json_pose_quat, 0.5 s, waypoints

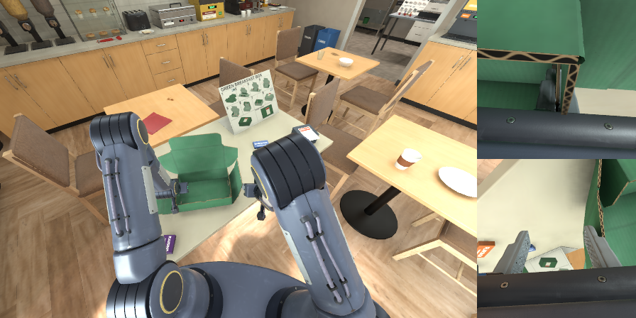R 487 20 112, 61 33 -72, -28 94 19, 64. L 480 366 18, 52 15 -84, -29 96 0, 2. Base. Camera 48 12 781, 66 10 -75, 15 -99 0
{"right": {"position": [0.487, 0.020, 0.112], "rotation": [0.348, -0.099, 0.921, 0.140], "gripper": 0.064}, "left": {"position": [0.480, 0.366, 0.018], "rotation": [0.280, -0.141, 0.949, 0.039], "gripper": 0.002}, "base": [0.000, 0.000, 0.000]}

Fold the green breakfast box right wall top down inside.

{"right": {"position": [0.489, 0.079, 0.123], "rotation": [0.294, -0.099, 0.939, 0.151]}, "left": {"position": [0.480, 0.366, 0.008], "rotation": [0.275, -0.137, 0.951, 0.038], "gripper": 0.000}}
